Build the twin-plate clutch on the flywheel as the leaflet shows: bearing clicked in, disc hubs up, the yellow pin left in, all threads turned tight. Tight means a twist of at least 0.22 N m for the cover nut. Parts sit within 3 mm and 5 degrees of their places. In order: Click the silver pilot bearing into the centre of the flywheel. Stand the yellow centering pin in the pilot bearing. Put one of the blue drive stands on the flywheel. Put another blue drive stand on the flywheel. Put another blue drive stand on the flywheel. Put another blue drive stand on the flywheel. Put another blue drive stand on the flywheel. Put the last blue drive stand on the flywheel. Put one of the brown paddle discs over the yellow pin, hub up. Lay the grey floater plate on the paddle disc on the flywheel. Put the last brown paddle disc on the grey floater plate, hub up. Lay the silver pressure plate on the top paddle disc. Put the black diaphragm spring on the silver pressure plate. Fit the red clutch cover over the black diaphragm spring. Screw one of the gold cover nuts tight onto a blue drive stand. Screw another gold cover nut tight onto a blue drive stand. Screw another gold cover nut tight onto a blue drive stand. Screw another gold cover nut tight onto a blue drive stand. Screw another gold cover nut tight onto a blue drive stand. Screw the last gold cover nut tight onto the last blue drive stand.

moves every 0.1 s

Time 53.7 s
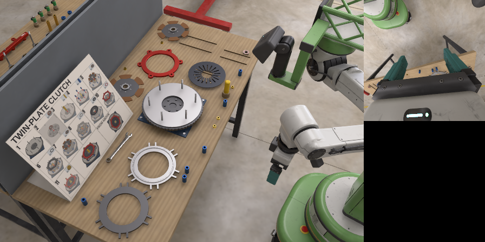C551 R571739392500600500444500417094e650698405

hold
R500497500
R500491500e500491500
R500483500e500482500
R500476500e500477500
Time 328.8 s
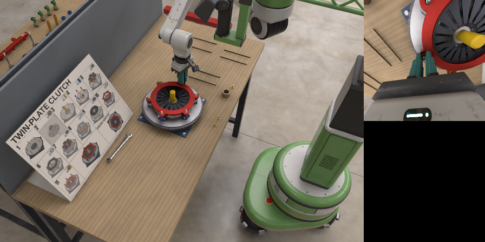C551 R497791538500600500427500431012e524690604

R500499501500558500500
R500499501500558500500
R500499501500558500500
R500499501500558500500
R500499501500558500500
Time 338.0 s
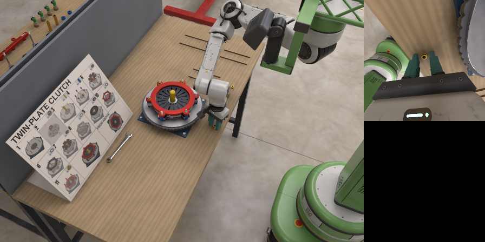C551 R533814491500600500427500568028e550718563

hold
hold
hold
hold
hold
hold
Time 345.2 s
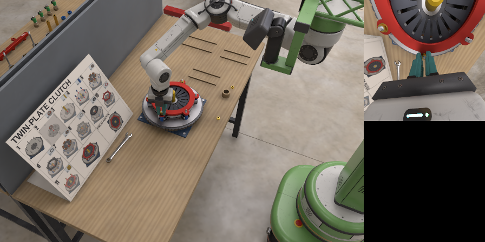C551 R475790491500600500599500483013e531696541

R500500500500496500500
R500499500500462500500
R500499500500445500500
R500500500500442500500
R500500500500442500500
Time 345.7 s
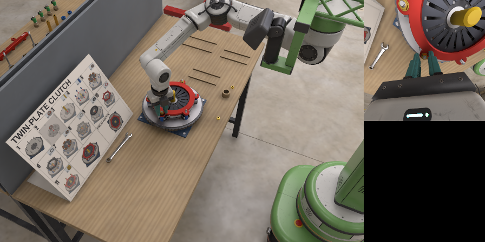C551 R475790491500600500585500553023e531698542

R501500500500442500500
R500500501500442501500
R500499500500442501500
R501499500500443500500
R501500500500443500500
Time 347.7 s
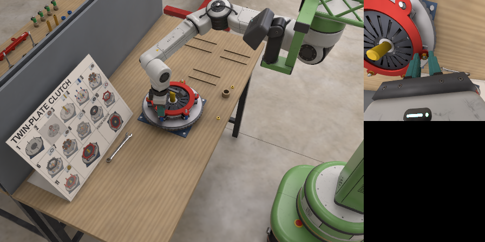C551 R475790491500600500501500400023e533705544

R500499499500470500500
R500499499500505500500
R501500500500537500500
R501500500500554500500
R500500500500558500500
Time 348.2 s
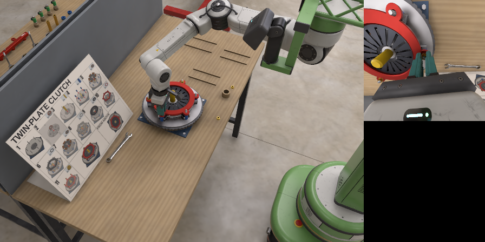C551 R475790491500600500462500408012e533705544

R500500500500558500500
R500500500500558500500
R500500500500558500500
R500500500500558500500
R500500500500558500500
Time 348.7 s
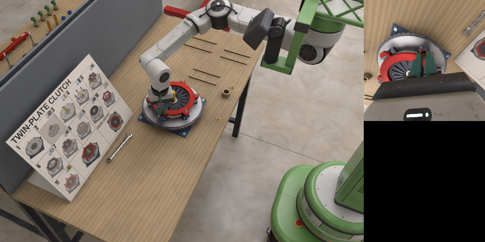C551 R475790491500600500401500487012e532704544

R500500500500558500500
R500500500500558500500
R500500500500558500500
R500500500500558500500e498493498
R500500500500558500500
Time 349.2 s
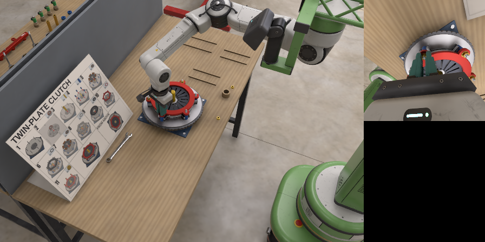C551 R475790491500600500439500580012e532702543

R500500500500558500500
R500500500500558500500
R500500500500558500500
R500500500500558500500
R500500500500557500500
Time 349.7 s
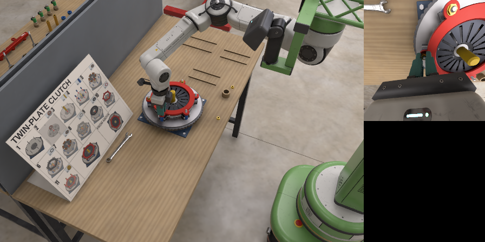C551 R475790491500600500539500592012e532700543

R500500500500557500500
R500500499500558500500
R500500499501558500500
R500500499500558500500
R500500500500556500511
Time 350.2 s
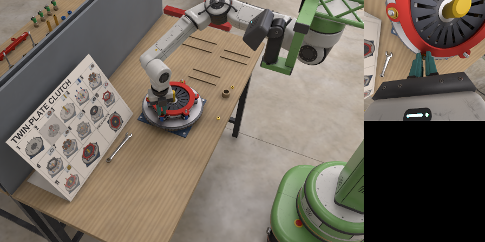C551 R475790491500600500599500513012e531697541

R500500500500546500500
R500500500500534500500
R500500499500519500500
hold
hold
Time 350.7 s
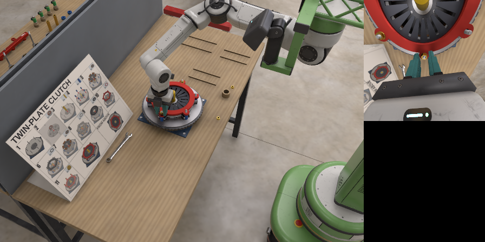C551 R475790491500600500596500472023e530695540

hold
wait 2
R501499500500477500500
R501499500500453500500
R500499500500443500500
R499499500500443500500
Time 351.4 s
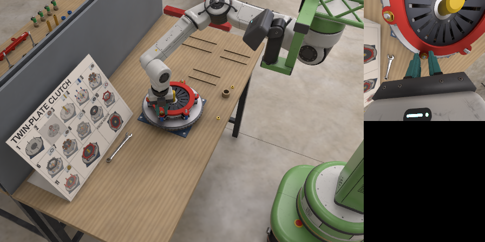C551 R475790491500600500597500524023e531697541

R500500501500442501500
R501500500500442500500
R501500500500442500500
R499499500500442500500
R500499500500442500500
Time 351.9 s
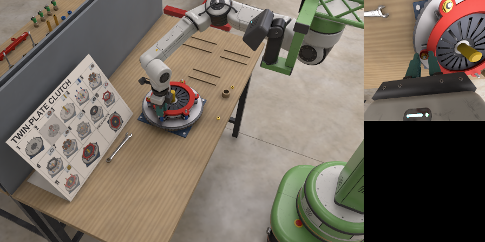C551 R475790491500600500528500596023e532700543

R500500500500442500500
R501500500500442500500
R500500500500442500500
R500500500500442500500
R500500500500443500500
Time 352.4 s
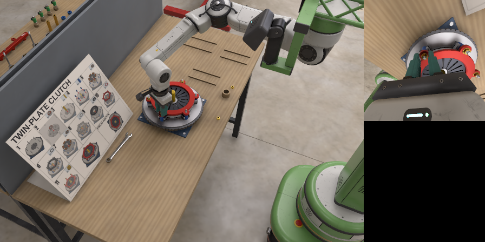C551 R475790491500600500430500572023e532702543

R500499500500443500500
R501499500500442500500
R500500500500442500500
R500500500500442500500
R500499500500442500500
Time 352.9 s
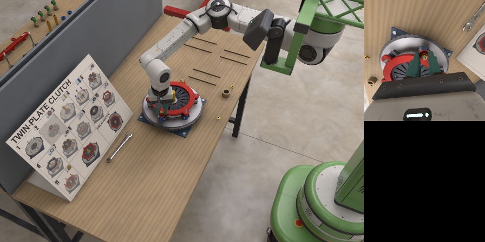C551 R475790491500600500403500476023e532704544

R501499500500442500500
R501500500500442500500
R500500500500442500500
R500500500500442500500
R500500500500444500477
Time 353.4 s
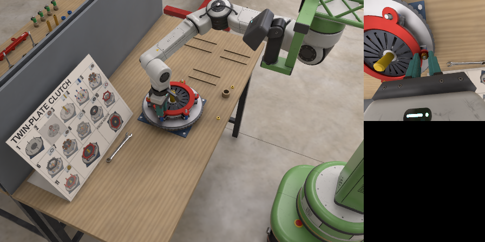C551 R475790491500600500473500404023e533705545

R500500500500454500500
R500499500500470500500
R500499499500505500500
R500499500500538500500
R500500500500555500500
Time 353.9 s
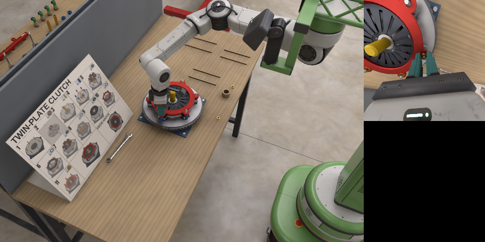C551 R475790491500600500492500400014e533706545

R500500500500558500500
R500500500500558500500
R500500500500558500500
R500500500500558500500
R500500500500558500500
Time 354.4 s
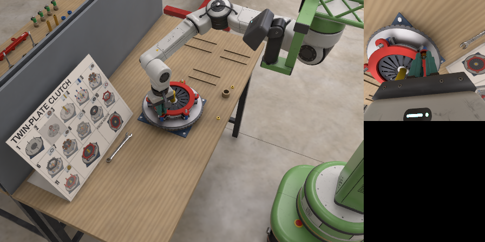C551 R475790491500600500410500457013e533705544

R500500499500558500500
R500500499500557500500
R500500499500557500500
R500500500500558500500
R500500500500558500500
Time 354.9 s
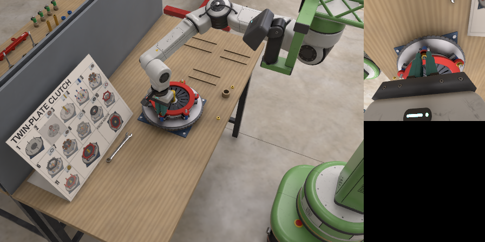C551 R475790491500600500418500557013e532703544

R500500500500558500500
R500500500500558501500
R500500499500558501500e498493499
R500500499500558500500
R500500499500558500500
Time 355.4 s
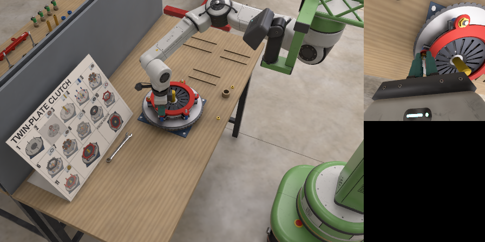C551 R475790491500600500508500600013e532701543

R500500500500558500500
R500500500500558500500
R500500500500558500500
R500500500500558500500
R500500500500558500500
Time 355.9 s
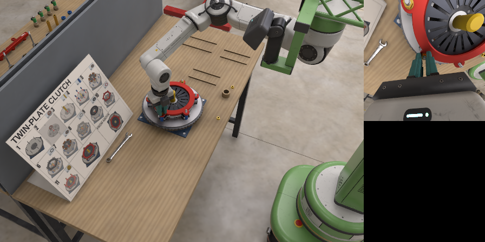C551 R475791491500600500590500543013e531698542

R500500500500556500510
R500500500500546500500
R500500500500530500500
R500500500500495500500
R500500500500462500500
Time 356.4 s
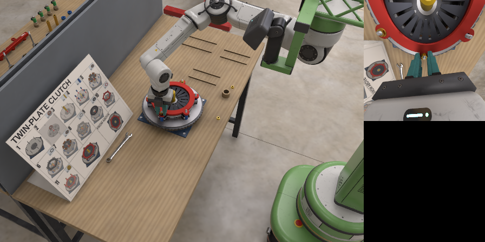C551 R475791491500600500599500485023e531697541

R501500500500445500500
R500499500500442500500
R500499500500442500500
R500500500500442500500
R501500500500442500500
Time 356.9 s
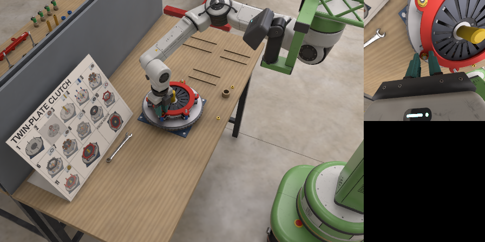C551 R475791491500600500564500577023e531700542

R500500500500442500500
R500499500500442500500
R500499499500443500500
R500499500500443500500
R501500500500442500500
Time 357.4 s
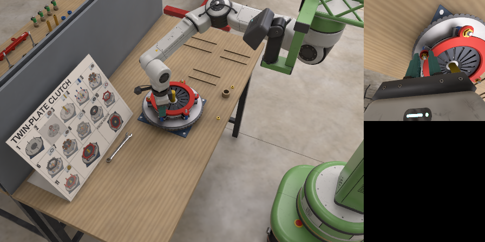C551 R475791491500600500466500594023e532702543

R501500500499442500500
R500500500499442500500
R500500500500442500500
R500500500500442501500
R500499500500442500500
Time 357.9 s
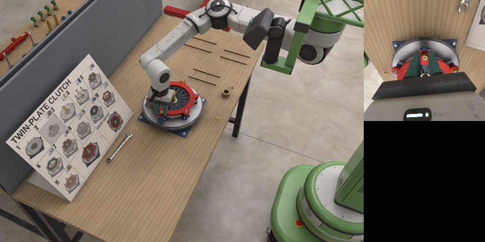C551 R475791491500600500402500517023e532704544

R500499501500442500500
R500500499500442500500
R501500500500443500500
R500500500500443500500
R500499500500442500500
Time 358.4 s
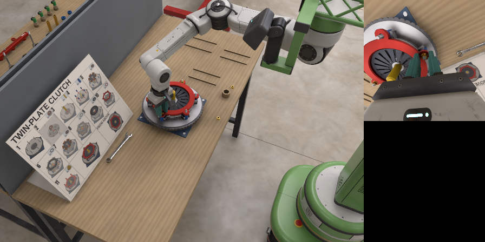C551 R475791491500600500435500424023e533705544

R500499500500442500500
R500499500500444500477
R500500500500454500500
R500500500500466500500
R501500500500481500500
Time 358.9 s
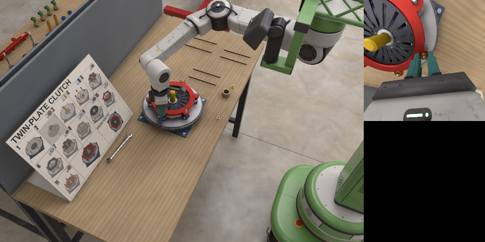C551 R475791491500600500518500402015e533706544

hold
hold
hold
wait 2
R501499500500523500500
R501499500500547500500
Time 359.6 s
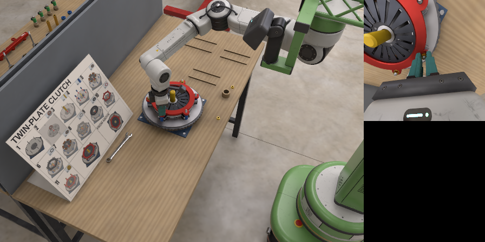C551 R475791491500600500513500401014e533706544

R501499500500558500500
R501499500500558500500
R501499499500558500500
R501499499500559500500
R501499499499559500500
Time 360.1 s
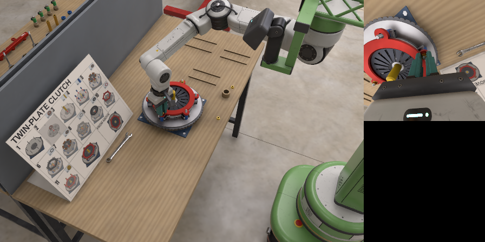C551 R475791491500600500421500439014e533705544

R500499499499559500500
R500499500500558500500
R500499499500558500500
R500499499500558500500
R500499499499558500500e499495499
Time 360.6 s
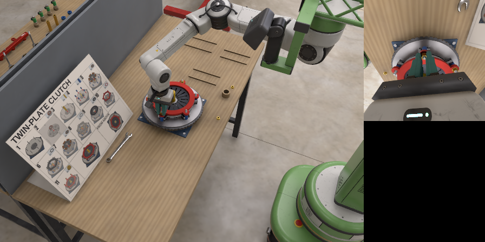C551 R475791491500600500408500538014e532704544

R500499499499558500500
R500500500500558500500
R500500500500558500500
R500500500500558500500
R500500499500558500500
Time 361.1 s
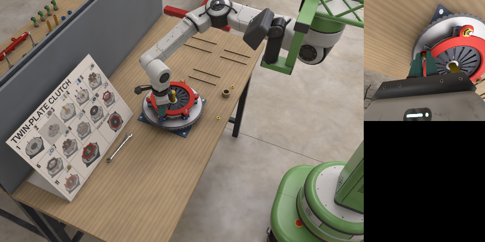C551 R475791491500600500487500599014e532702543

R500500499500558500500
R500500500500558500500
R500500500500558500500
R500500500500558500500
R500500500500558500500
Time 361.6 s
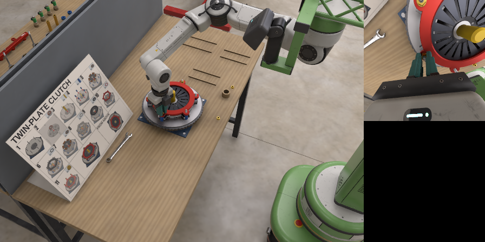C551 R475791491500600500580500560014e531699542

R500500500500558500500
R500500500500556500510
R500500500500546500500
R500499500500530500500
R500499500500495500500
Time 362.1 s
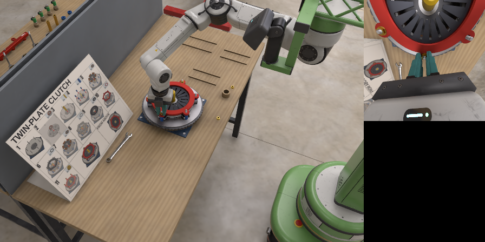C551 R475791491500600500598500479019e531697541

R500500500500462500500
R501500500500445500500
R501499500500442500500
R500499500500442500500
R500500500500442500500
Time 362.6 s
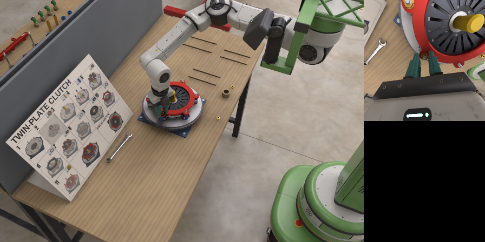C551 R475791491500600500579500562024e531700542

R500500500500442500500
R500500500500442501500
R500500500500442501500
R500499500500442500500
R500499500500443500500
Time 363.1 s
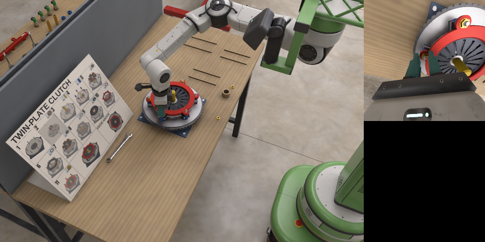C551 R475791491500600500486500599024e532702543

R500500500500443500500
R501500500500442500500
R501500500500442500500
R500500500500442500500
R500500500500442500500
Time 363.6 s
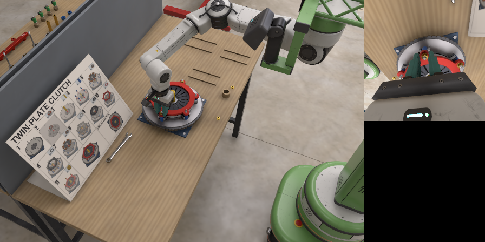C551 R475791491500600500407500538024e532704544

R500499500500442500500
R500499500500442500500
R500500500500442500500
R501500500500442500500
R501500500500443500500
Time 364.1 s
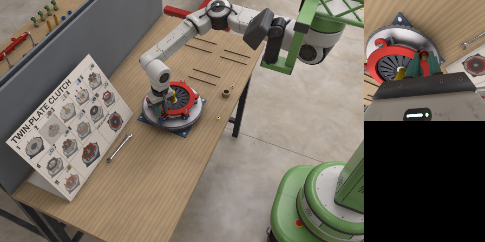C551 R475791491500600500421500438024e533705544

R500499500500443500500
R500499500500442500500
R500499500500444500476
R500500500500454500500
R500500500500466500500
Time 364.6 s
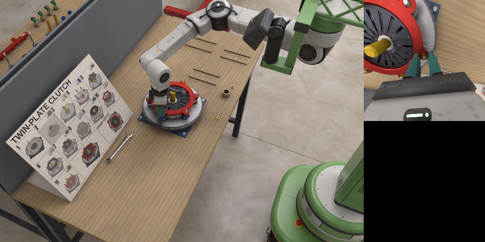C551 R475791491500600500507500400024e533706544

R500500500500481500500
hold
hold
hold
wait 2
R500500500500523500500
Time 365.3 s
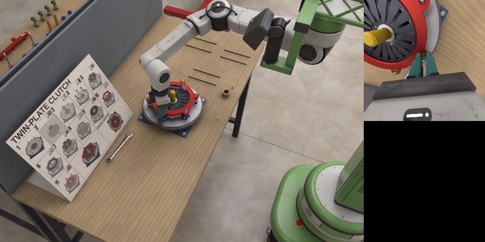C551 R475791491500600500524500403013e533706544

R500500500500546500500
R500500500500557500500
R500500500500558500500
R500500500500558500500
R500500500500558500500
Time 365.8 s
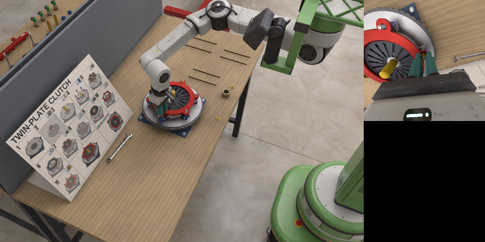C551 R475791491500600500435500424013e533706544

R500500500500558500500
R500500500500558500500
R500500500500558500500
R500500500500558500500
R500500500500558500500
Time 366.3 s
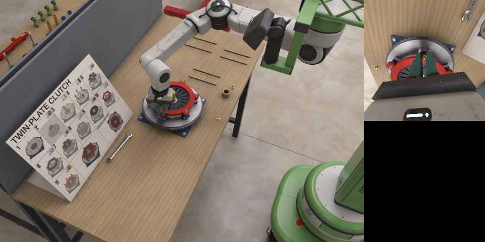C551 R475791491500600500402500519013e533705544

R500500499500558500500
R500500499500558500500
R500500500500557500500
R500500500500557500500e499492498
R500500500500558500500
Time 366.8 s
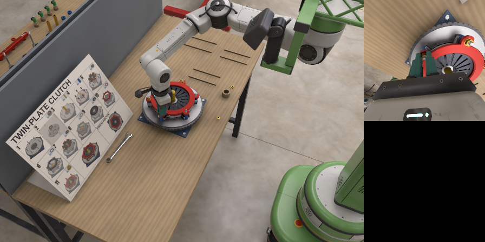C551 R475791491500600500466500594013e532702543

R500500500500558500500
R500500500500557500500
R500500500500553500500
R500500500500549500500
R500500500500546500500
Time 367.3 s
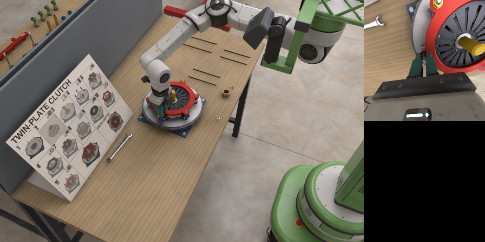C551 R475791491500600500560500580013e531700542

R500500500500545500500
R500499500500545500500
R500499500500546500500
R500499500500546500500
R500499500500546500500
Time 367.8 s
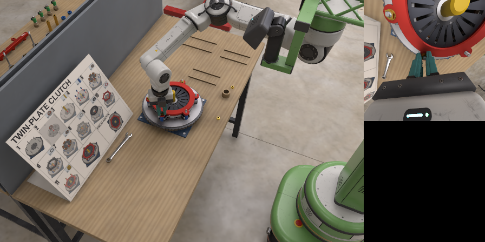C551 R475791491500600500599500510013e531698542

R500499500500546500500
R500499500500543500500
R500499500500534500500
R500499500500523500500
R500499500500512500500
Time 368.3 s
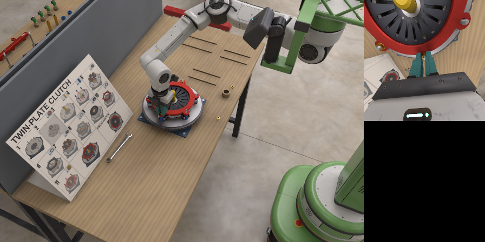C551 R475791491500600500585500448012e531696541

R500500500500494500500
hold
R500500500500496500500
hold
hold
R500500500500503500500
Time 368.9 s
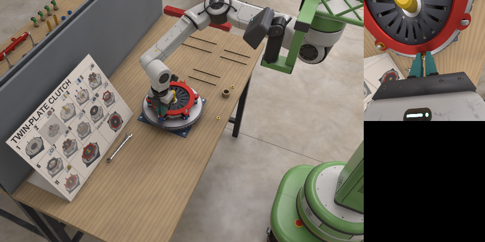C551 R475791491500600500587500451012e531696541

R500500500500506500500
R500500500500508500500
R500500500500509500500
hold
hold
